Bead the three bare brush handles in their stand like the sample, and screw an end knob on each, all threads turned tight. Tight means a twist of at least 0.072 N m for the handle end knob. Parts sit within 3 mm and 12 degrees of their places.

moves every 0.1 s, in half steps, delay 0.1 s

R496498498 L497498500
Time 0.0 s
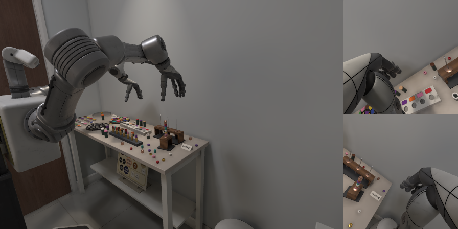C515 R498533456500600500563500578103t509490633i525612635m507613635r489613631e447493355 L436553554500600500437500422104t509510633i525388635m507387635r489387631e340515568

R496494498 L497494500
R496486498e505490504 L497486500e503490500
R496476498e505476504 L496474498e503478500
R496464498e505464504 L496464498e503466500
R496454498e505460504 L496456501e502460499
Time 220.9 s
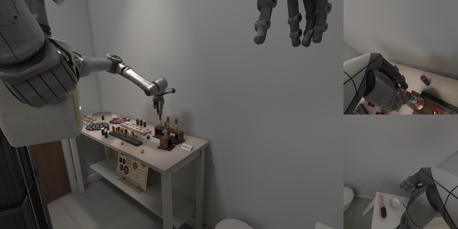C515 R550487338500600500591500541103t509490633i525612635m507613635r489613631e459446270 L480578548500600500516500401008t517460633i526438634m506435634r489456566e406495547

L497498500499608498500t500485494i498507497m500509496r500499497
L497496500500608497500t500487495i498506498r500499497
L496496501500608497500t500488496i499506498m501508497r500499497
L494498499499610498500t499488496e431470495
L496498501499602498500t499488496r500499499
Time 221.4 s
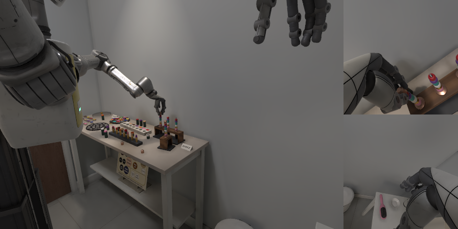C515 R550486338500600500591500541103t509490633i525612635m507613635r489613631e460447270 L479578548499600501426500432008t517460633i526437635m506435634r489455561e383490549

L497496502499564496500t499488496i499506498m500507497r500499499
L498496501t499489496i498505498
L499496498499504498500t499489496
L499496498t499490496m500506497
Lt499488496m500507497
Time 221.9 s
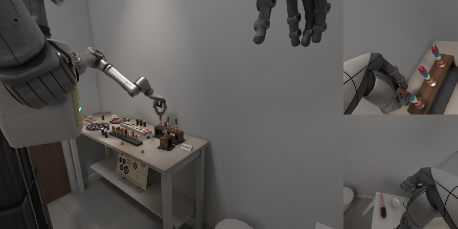C515 R550487339500600500591500541103t509490633i525612635m507613635r489613631e460447270 L479578548500600500406500465009t517461633i525437634m507435635r489454560e377486548

Lt499486495i499506498
Lt499484494i499507497m499509496
L499498498t499483494
Lt499483494
Lt499483494i498508498m500510496
Lt499483494m500510495
Lt499484494
Lt498485495i499507498m500510496
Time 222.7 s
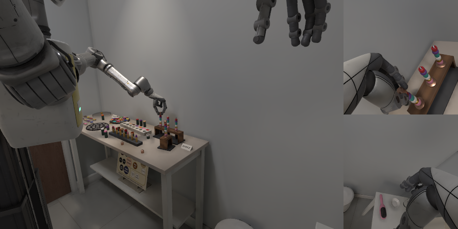C515 R550487338500600500591500541103t509490633i525612635m507613635r489613631e460447270 L479578548500600500406500465008t517460633i525438635m506435634r489454560e377486548

Lt499492498i499504499m500505498
L499498498500498500500t500499500i500499500m500500501
L499498498500474500500t500500499m500499500
L498498497500434500500
L499498496500406500500t500500499i500499499m500499499
L502498496500394500500t500501500i500498500e572526505
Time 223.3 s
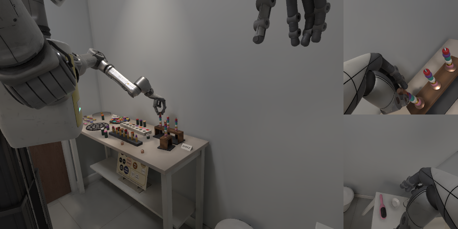C515 R550486338500600500591500541103t509490633i525612635m507613635r489613631e460447270 L479578548500600499422500438012t517462633i525436635m506433635r489454560e378488548

L502498499501392502500t499503500i500496500m500497499
L500498497501392502500e602520495
L500498497501394502500m500498500
L500498497501394502500m500501500
L499498498501392504500t500500501i500502501m501501501r500503511
